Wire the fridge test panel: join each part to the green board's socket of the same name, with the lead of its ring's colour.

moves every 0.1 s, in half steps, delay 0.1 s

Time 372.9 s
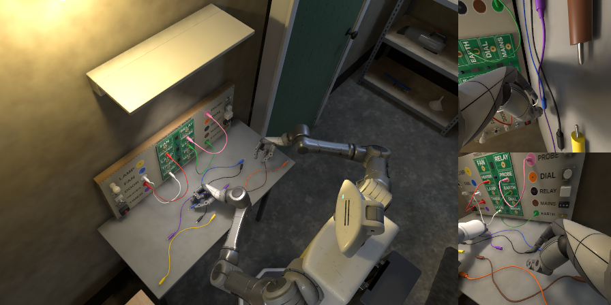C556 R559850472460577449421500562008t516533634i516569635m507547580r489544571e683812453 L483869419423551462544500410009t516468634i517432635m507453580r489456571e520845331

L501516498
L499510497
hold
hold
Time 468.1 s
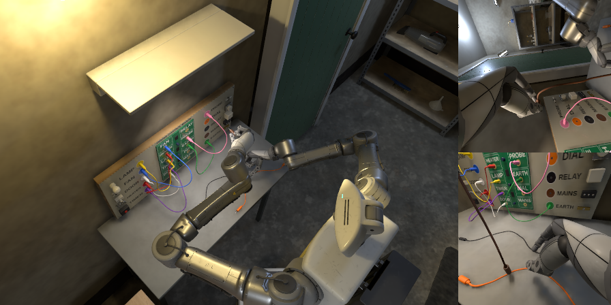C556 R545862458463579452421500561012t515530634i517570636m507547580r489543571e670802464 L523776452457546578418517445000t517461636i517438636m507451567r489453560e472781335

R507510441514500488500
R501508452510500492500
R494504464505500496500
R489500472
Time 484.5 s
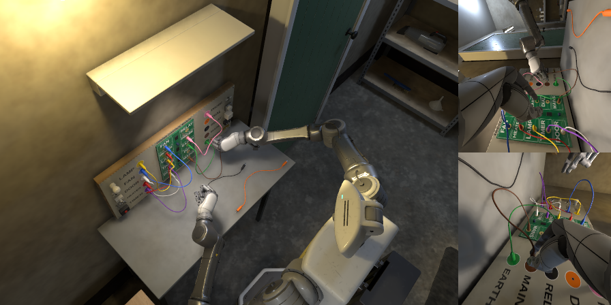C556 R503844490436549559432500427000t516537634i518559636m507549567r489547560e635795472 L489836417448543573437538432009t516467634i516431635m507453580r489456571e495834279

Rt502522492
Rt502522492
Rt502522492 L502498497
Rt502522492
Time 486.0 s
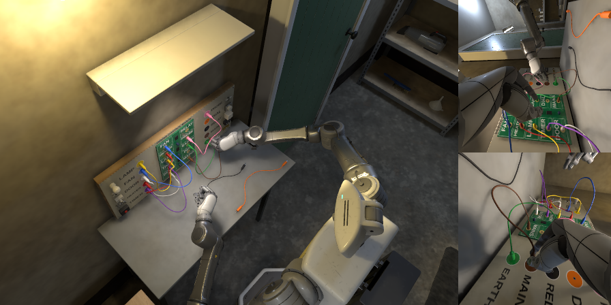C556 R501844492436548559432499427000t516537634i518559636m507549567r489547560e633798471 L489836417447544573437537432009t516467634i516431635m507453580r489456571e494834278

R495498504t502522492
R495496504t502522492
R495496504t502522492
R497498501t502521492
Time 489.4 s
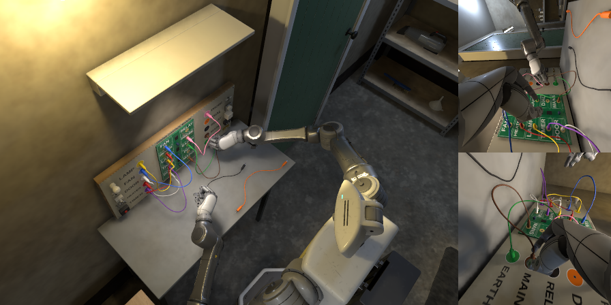C556 R501844493435548560432500427009t516533634i517568635m507547580r489543572e632798471 L489836417447544573437537432009t516467634i516431635m507453580r489456571e494834278

hold
R501498498
Rt500501500i500499500
Rt501505500i500496500
hold
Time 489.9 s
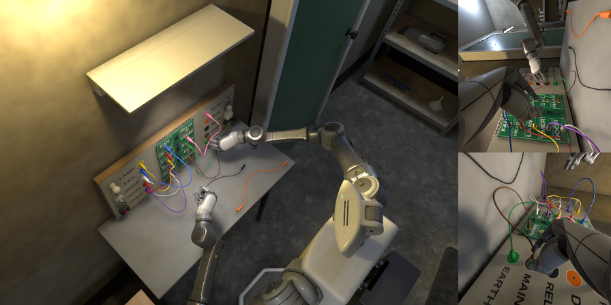C556 R502844492435547560432500426008t516533634i517568635m507547580r489543572e634799471 L489836417447544573437537432009t516467634i516431635m507453580r489456571e494834278

Rt501504500i500496500
Rt501504500i501496500
Ri501496500
Rt501504500i501495500
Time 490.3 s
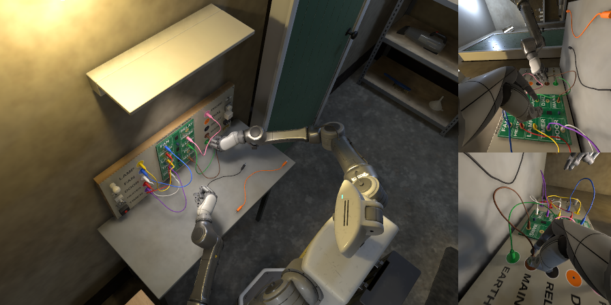C556 R502844492435547560432500426000t517539634i517563635m507547580r489543572e634799471 L489836417447544573437537432009t516467634i516431635m507453580r489456571e494834278

Rt500504500i500495500
Rt500502500i499500500
Rt500505498i500495498r500500499
Rt501510497i502490497m500500497r500500497
Rt501513496i502486495
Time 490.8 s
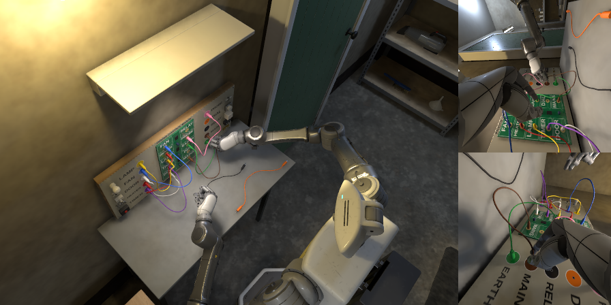C556 R502844492435547560432500426000t517541634i517561636m507547580r489543572e634799471 L489836417447544573437537432009t516467634i516431635m507453580r489456571e494834278

Rt501512496m500500496r500500497
R497496501t501513496i502487495m500500497r500500497
R495496504t501513496m500500497r500500497
R491498507t501513496i502486495m500500497r500500497
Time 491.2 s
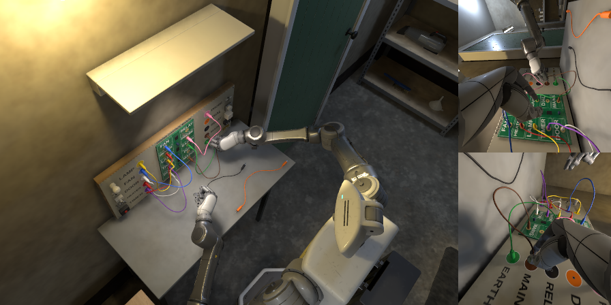C556 R502844492435547559432500426000t517542634i517559636m507547576r489543568e634799471 L489836417447544573437537432009t516467634i516431635m507453580r489456571e494834278

R488498512t501513495m500500497r500501497
R486498515t501513495m500500497r500501497 L500500500
R484500516t501513496m500500497r500501497
Rt501512496m500500497
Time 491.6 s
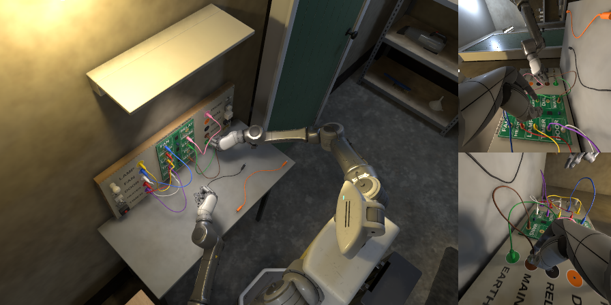C556 R501844492435548559433500426000t517543634i517559636m507547572r489544564e632799471 L489835417447543573437537432009t516467634i516431635m507453580r489456571e494834278

R490498508t501513496m500500497r500501498
Rt501514495m500501498
Rt501514495m500501498r500502499
R492498509t501513495i502487495
R500498500t500508497i501492497m500500502r500500502
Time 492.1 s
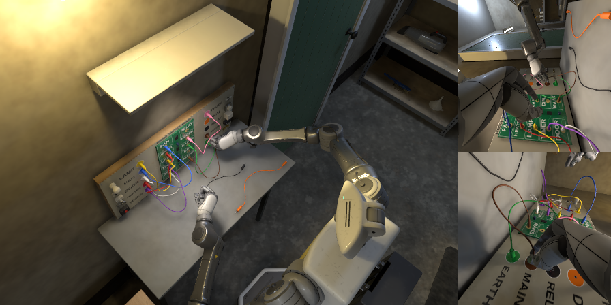C556 R501844493435548559433500426000t517542634i518558636m507548568r489546561e631800470 L489835417447544573437537432009t516467634i516431635m507453580r489456571e494834278

R510498492501502503500t499499499i500502499m499499508r500498506
R522498478497502505500t499492500i499509500m499499507r500499508
R536496468493500508500t499492500i499510500m500499509r500499506
R545490464487500513500t499493501r500499505
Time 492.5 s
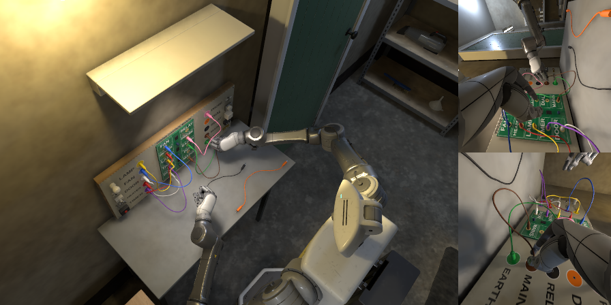C556 R503844491435547559432497427002t516537634i517563635m507547575r489545567e635800470 L488836417447544573437537432009t516467634i516431635m507453580r489456571e494834278

R546488462483500518500
R549490462478500522500i500501500
R549490462474500524500r500500501
R549490464474500524500 L501500498500498500500
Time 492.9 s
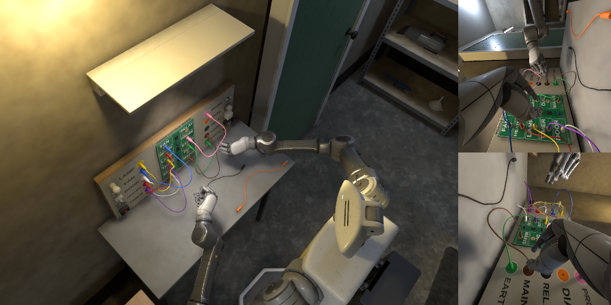C556 R513842482428546552433478429009t516532635i517569635m507547580r489543571e648812464 L489836417447544573437537432009t516467634i516431635m507453580r489456571e494834278

R548490466477502523500 L503500495500496500500
R547494468483508518500 L508502491497490501500
R542498469487512511500 L512502488495484501500
R534500471495516501500 L515504486493478500500
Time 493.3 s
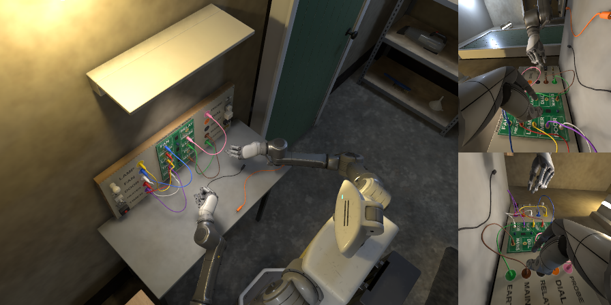C556 R523841475424544548435458436009t516532635i517569635m507547580r489543571e660827452 L490836416444545569440536428009t516467634i516431635m507453580r489456571e496836278

R529504475500520496500 L518508481491472499500
R526506476503522490500 L521510477490466501500e550540521
R528508477503522488500 L521510477488464500500e555542528
R527506479504522486500e508456533 L521510477488464500500e560542536
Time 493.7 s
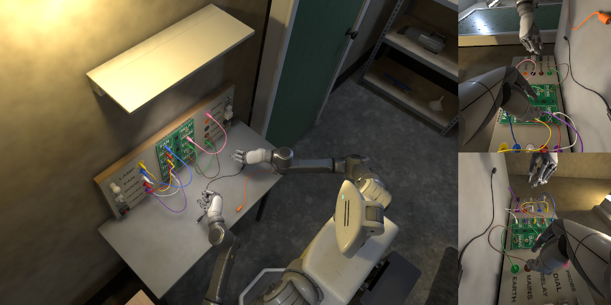C556 R530842471434547559425461447009t516532635i517569635m507547580r489543571e667827449 L493839411430549552458531415009t516467634i516431635m507453580r489456571e505843280

R524508479504524486500e500458535 L521512477488464500500
R523506481505524487500 L520512479488464500500
R519508484504524486500 L515512483488464500500
R514508488505524484500 L510512487487462502500
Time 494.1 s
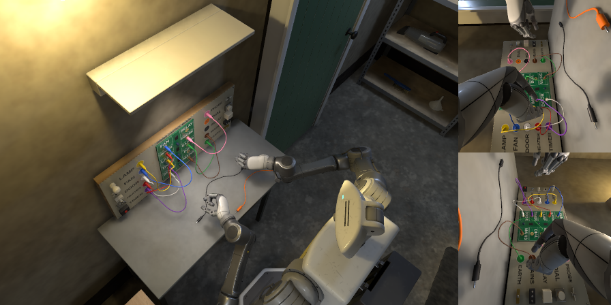C556 R536844467450551570413470460009t516532635i517569635m507547580r489543571e668819455 L496842406420553528482523404009t516467634i516431635m507453580r489456571e518852288

R509508493505522484500 L505512491487462502500
R504508498504522486500 L499512497488464500500
R499506502504524486500 L493512503488464500500e514498567
R498508503505524484500 L491512504487464499500e481484570
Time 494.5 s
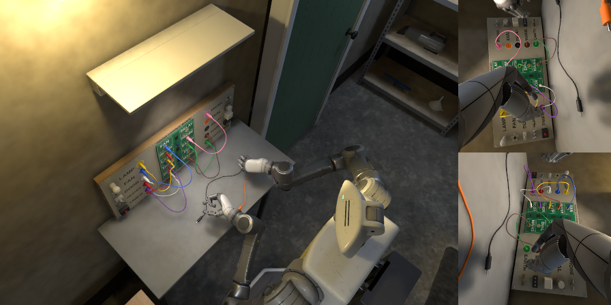C556 R538847467469553579405481475009t516532635i517569635m507547580r489543571e662819457 L497845403416554501509515401009t516467634i516431635m507453580r489456571e530856300

R495508504506524485500 L488510504488464500500e471478569
R494508506505524487500 L488512504488464500500e491484567
R494506506504524486500 L488512504488464500500e512490565
R497508505504524486500 L489510503488466500500
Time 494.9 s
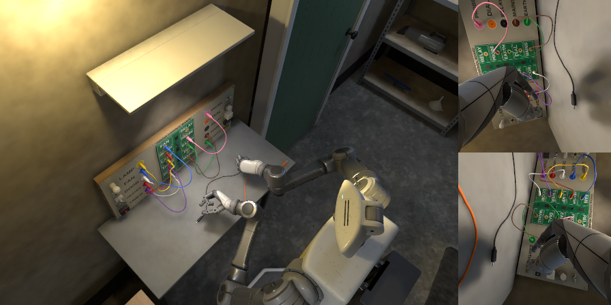C556 R538849470489552584401492492009t516532635i517569635m507547580r489543571e652823456 L494848404419553473535506407009t516467634i516431635m507453580r489456571e527853314

R498506503505522487500 L489510503489468498500
R497504501502514492500 L493506500494480499500
L498500499497492501500
hold
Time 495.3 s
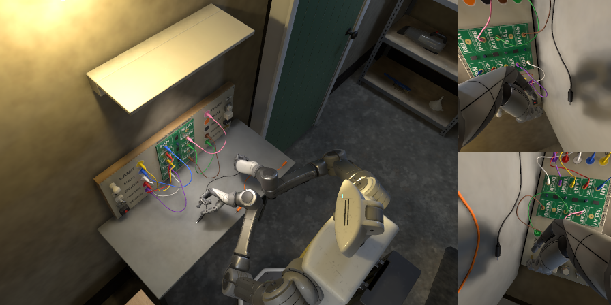C556 R538850471504551586400500505009t516532635i517569635m507547580r489543571e643826454 L492850404427551455552500415009t516467634i516431635m507453580r489456571e531851325

hold
hold
hold
R498498499 L497500498
L497500498
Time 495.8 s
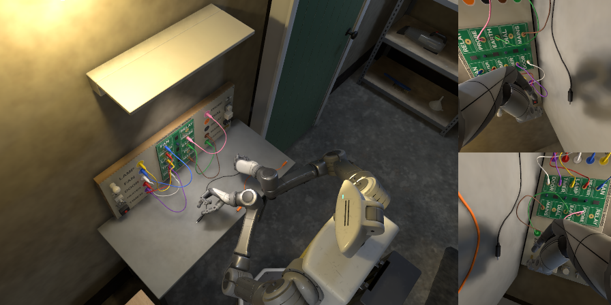C556 R538850471504551586400500505009t516532635i517569635m507547580r489543571e643826454 L492849404427550455553500415009t516467634i516431635m507453580r489456571e531851326

hold
hold
R502522497501512498500 L501524494500514500500t500502500i500498500
R502546497501524498500e467532473 L501552491501528498500
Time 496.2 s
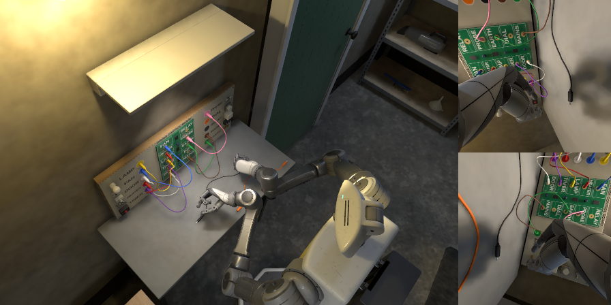C556 R538850471504551586400500505009t516532635i517569635m507547580r489543571e643826454 L492850404427550455553500415009t516467634i516431635m507453580r489456571e531851326

R501556494503528499500e462536466 L497562486501534498500
R500552496502526501500e465534465 L498560487501532498500
R502552497500520500500e475528468 L499556490500524500500
R502546497500512500500e482520475 L501548494500516500500
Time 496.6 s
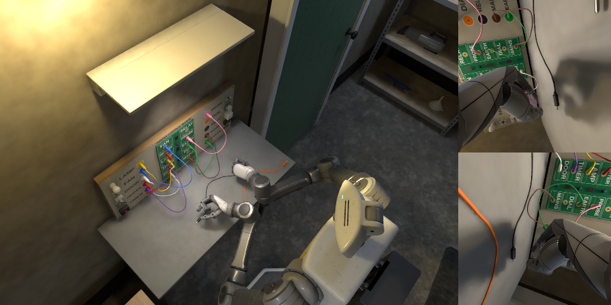C556 R539861471520550584403500524009t516532635i517569635m507547580r489543571e636834448 L491862403419551472533500406012t515469634i517430635m507453580r489456571e528854311

R501538498500506500500e490512485 L502538497
R503528499 L501528498
R501518498 L501518498
R499510497 L501510498
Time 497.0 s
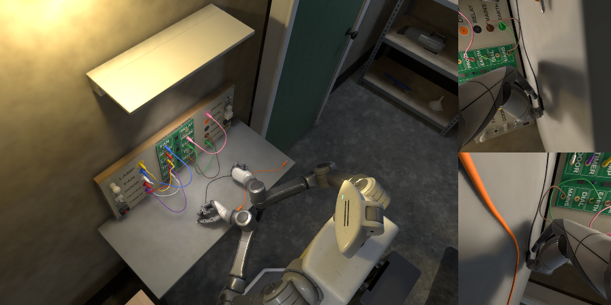C556 R540870471526550582405500530009t516532635i517569635m507547580r489543571e634837444 L491871403417551477526499403012t515469634i517430635m507453580r489456571e527854306

L499504497
R501500498
hold
Rt501503500i500499500 Lt500498500i500501500
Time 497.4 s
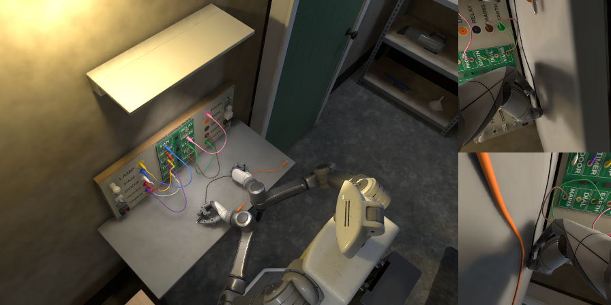C556 R540872470526550583404500530009t516532635i517569635m507547580r489543571e634837443 L492872403417551478526500403012t515469634i516429635m507453580r489456571e527855305

Rt501506500i500496500 Lt501495500i501504500
hold
Rt501507499i500495500 Lt501495500i501505500
Rt502508499i501495500 L499504497t501494500i501506500
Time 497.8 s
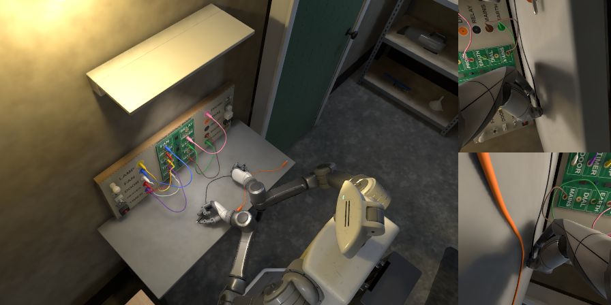C556 R540872470526550583404500530006t516534635i517567636m507547580r489543571e634837443 L492872403417551478526500403010t516467635i516430636m507453580r489456571e527855305

Ri501495500 Li501506500
Rt501507500i501494500 Lt501493499i501508499
Rt501505499i501495499 Lt501492499i501509499
Rt501512496i502488496m500500498r500500498 Lt501492499i501509499
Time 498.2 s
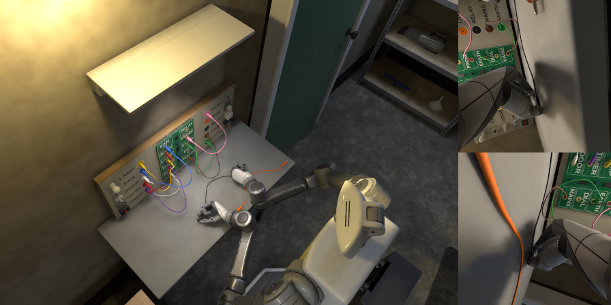C556 R540871470526550583404500530001t516538635i517564636m507547580r489543571e634837443 L492872403417551478526500403006t516465635i516433636m507453580r489456571e527855306

Rt502519492i503481492m500500496r500500497 Lt501492499i501509499
Rt503522491i504480491r500500497 Lt501492497i501508497
Rt503523491i504480492m500500497r500500497 Lt502485495i503515494m500500497r500500497
Rt502523492m500500497r500500497 Lt502478492i504521491
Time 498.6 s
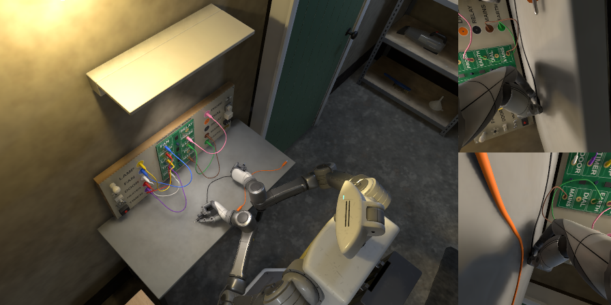C556 R540871471526550583404500530000t517539635i517561635m507547576r489544569e634837443 L492871403417551478526500403002t516463635i517437637m507453580r489456571e527855306

Rt502522492m500500497r500500497 Lt502478492i504521492m500500496r500500497
Rt502522492m500500497r500500497 L499504497t502478492m500500497r500500497
R500500496t503522492m500500497r500501497 L499500497t502479492m500500497r500500497
R500492496t503522492m500500497r500501497 L499494497t502479492m500500497r500500497
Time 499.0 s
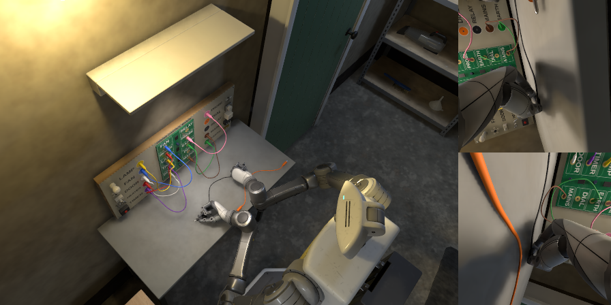C556 R540871471525550583405499530000t517540635i520561636m507547573r489544565e634837444 L491871403417550478526500403000t517461634i518439636m507453576r489456568e527854306

R501480498 L501480498t502479492i502520491m500500497r500500497
R501466498t503522492i500479491m500501497r500501498 L502466497t502479492m500500497r500499497
R502452497t503515495i499485494 L504452498t501485495i501514495m500500497r500499497e489492510
R503446495500498500500t503511497i499490496r500501498 L504446498502502501500t501490497i501508497m500500497r500499497e487492511
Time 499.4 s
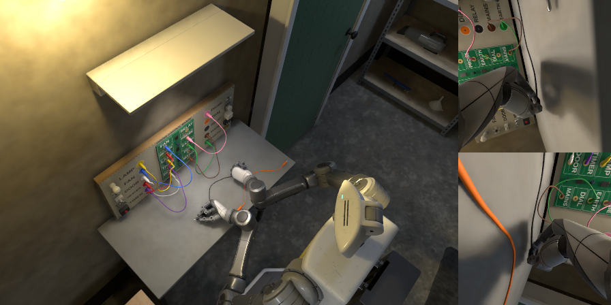C556 R540867471526551582404500530000t517540635i520561636m507547570r489545562e634836444 L491868403417551477526500403000t517461635i517439635m507453572r489456564e527855306

R506444494501494503500t503511497i500490497m500501499r500501499 L506444501504506500500t501490497m500500497r500499498e488494509
R507444492500490504500t503511497 L512444503505508499500t501490497m500499498e490496506
R510446487499484509500t503513496 L519446504507514500500t501490497m500499498r500498499
R515450486498478511500t503511496 L525450505510520499500
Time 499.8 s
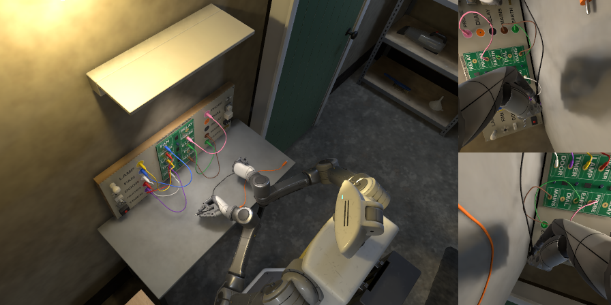C556 R540856470521551583403498525000t517539635i517562636m507549568r489546560e636833448 L493856403416552482522502402000t517461635i517438635m507452569r489455561e524853307

R520456482499474513500t503512496i502489496 L531454507513524498500
R520460479498472515500t503514496i502486495e565466527 L534458509515526498500
R520460479497470517500t504516495i503484494e568460527 L533462511517528499500
R520460482497468517500t504518494i503483494e574460521 L532462510515528498500t502488496i502512496
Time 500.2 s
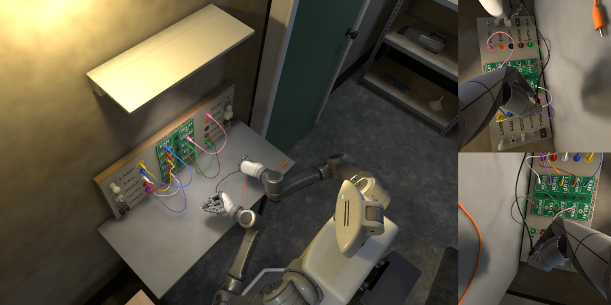C556 R543846466500554584401489507000t517539635i517562636m507549567r489546560e648828453 L499846406416554502505511401000t517461635i517438635m507451567r489453560e522853304

R518462481498468515500t504520493i503481493 L529462510515528498500t502486495i502514495
R516462484498468515500t504522491i503479491 L527460514515528498500t502484494i503515494
R511462490497470517500 L522460518515528498500t502485495i502513496
R506462494497470517500t504522492 L517460522518528497500t502488496i502511496
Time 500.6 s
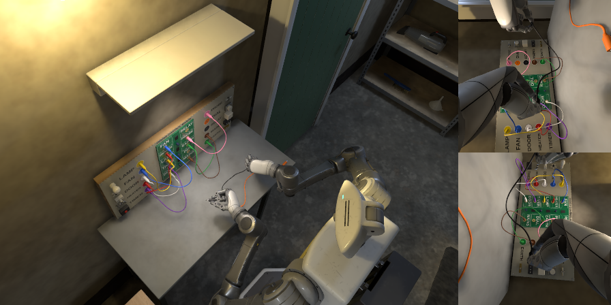C556 R546838462474554580404477484000t517540635i517562636m507549567r489546560e664819457 L506838410420554525485522404000t517461634i517439635m507451567r489453560e517851300

R498462499498468515500 L511462528518528497500t501489497i501510497e458476491
R493462503498468515500 L507460532515528498500t502487496i502512496
R490462508497468517500 L502462536515528498500t502484495i502514495
R489462510495468516500 L501462538515530498500t502482494i503516494
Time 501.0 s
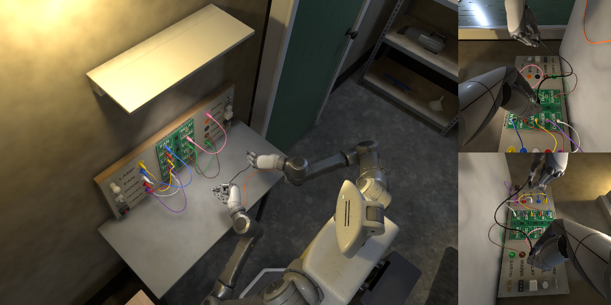C556 R545829462450551570413466463000t517540635i517561636m507549567r489546560e675810458 L509829418428551548466534412000t517462635i517439636m507451567r489453560e509847298

R489462510497468517500 L501460538517530499500t502480493i503518493
R489462510497468517500 L499460537518528497500t503479492i504520492
R489464510497470517500 L499460537516528496500t503479492
R489466510498472515500 L498464534515526498500t503479492
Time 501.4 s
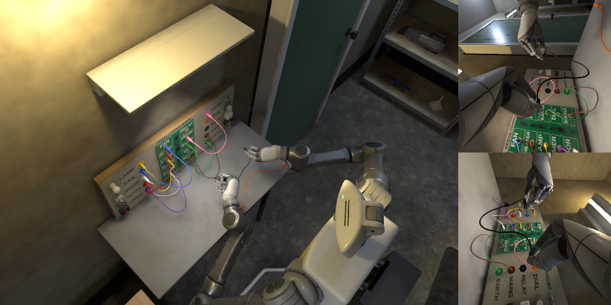C556 R542821463429546554429455445000t517540635i517561636m507549567r489546560e681810455 L510821427441545567449544426000t517461634i518439636m507451567r489453560e501841299

R494478506499482509500 L499478521510518499500t503479492
hold
Rt503519493i503482493 Lt503485495i498514495
Rt503513496i502488496 Lt503490497i497509497
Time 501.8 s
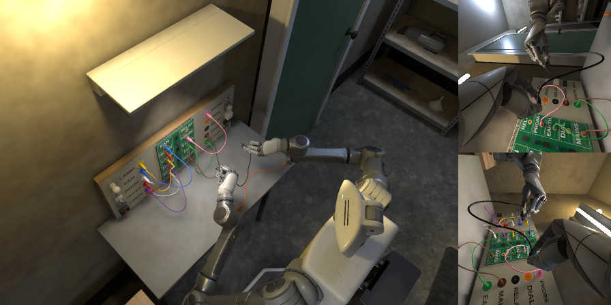C556 R540816465420541543441450437000t517540635i517561636m507549567r489546560e680815453 L510816433452541577441550437000t517461634i522439636m507451567r489453560e496837301

Rt503511497i502490497 Lt503490497
Rt503511497 Lt503490497i500509497
Rt503511497 Lt503490497
Lt503490497
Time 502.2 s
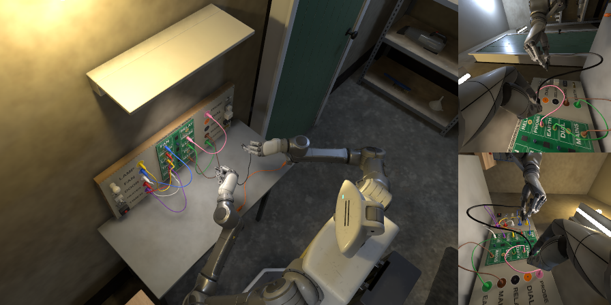C556 R540816465420541543441450437000t517539635i518562636m507549567r489546560e680815453 L510816433451541577441550437000t517461634i517438636m507451567r489453560e496837301

Lt503490497
R497504498505498496500 L499488502495502504500t503490497
R491518504515496486500 L494470506485506514500t503490497
R488528509522494478500 L489458510478510522500t504489497i502510497
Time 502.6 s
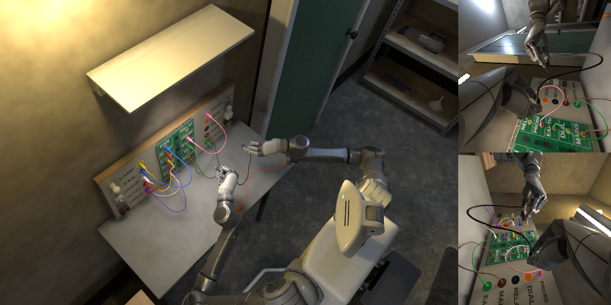C556 R540817465420541544440452436000t517539635i518562636m507549567r489546560e679814454 L510815433451541577440548436000t517461634i517438636m507451567r489453560e494835301

R487530511524492475500t503512496i501488496 L487456511475510522500t504487496i502512496
R487530511524492475500t504514495i502486495 L488456509475510522500t504485495i502514495
R489528510523494477500t503516494i502485494 L489456507475510522500t504483494i502516494
R485524514522494478500t504518493i503483493 L485460514476510521500t504481493i503518493
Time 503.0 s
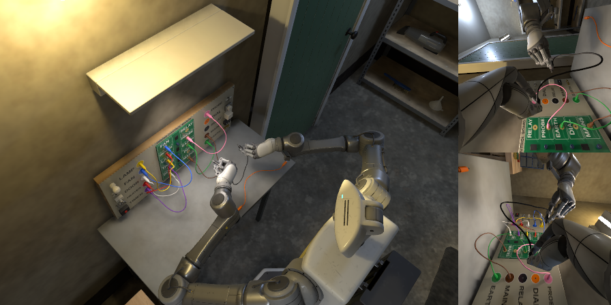C556 R536824468425546547438474426000t517539635i517562636m507549567r489546560e675798464 L508807436449546573429526434000t517461634i517438636m507451567r489453560e475810309

R474518524518494481500t504520493i503481493 L476468525480508518500t504479492i503520492
R459512538514496485500t504522492i504480492 L464480541486506512500
R444504551509498489500 L450492556489506507500
R435498554505498491500i503479491 L443500564492504505500i504520492
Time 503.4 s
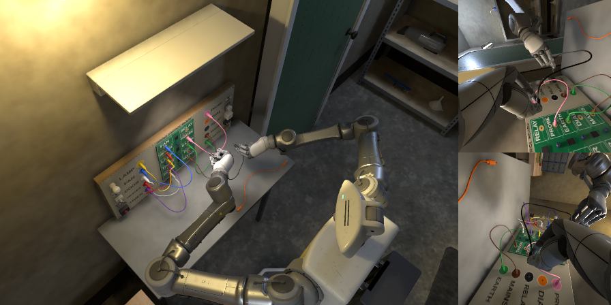C556 R531829474430549552438494422000t517540634i518562636m507549567r489546560e664785472 L502801442447549569423506436000t517461634i517439636m507451567r489453560e467788317

R432496555504500493500 L446502563495502504500
R437494551 L451500559
R443494545503500499500t502521492 L457500553
R449496535t502521492 L464498544
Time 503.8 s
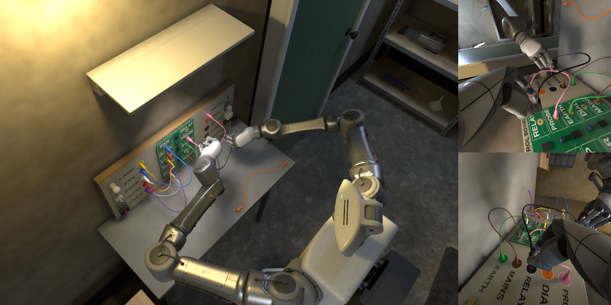C556 R516829487432550553438499421000t517540635i517561636m507549567r489546560e649782475 L490801457446550568422500438000t517460634i520439636m507451567r489453560e467779326

R453496523t502521492 L472500535
R461496507t502522492 L477498526
R467496492t502520493i503481493 L480498518t505483494i501517493
R478498487t502518494i503483494 L488496509t504489497i499512496
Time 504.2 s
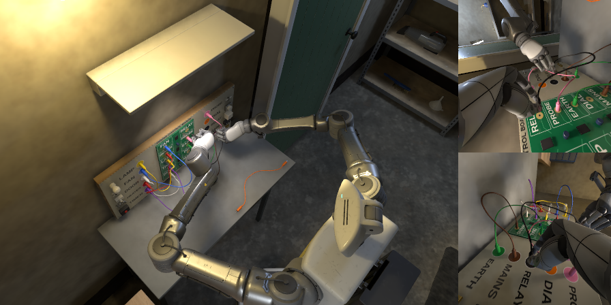C556 R506829493431550553439500421000t517540635i517561636m507549567r489546560e638784476 L483801466446550568422501438000t517460634i520439636m507451567r489453560e469776331

R491496492500500500500t501512496i502489496 L496498502t504491497i499510496
R499496495t501511497 Lt505490497i500509497
Rt501511497 Lt505490497i501509497
Rt501511497 Lt505489497
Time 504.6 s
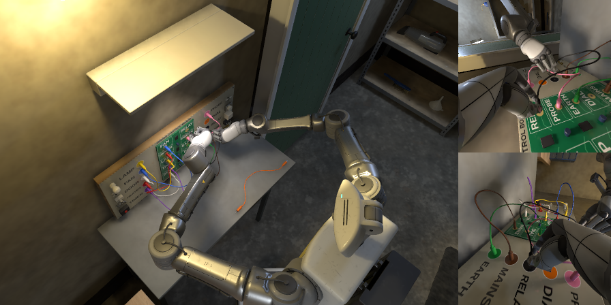C556 R503829492432550553439499421000t517539635i517562636m507549567r489546560e635784476 L481801467447550568422501438000t517461634i517439636m507451567r489453560e469775333

Rt501512497 Lt505489497
L500498496t505489497
R500498496 L503498495t505490497
Lt505490497
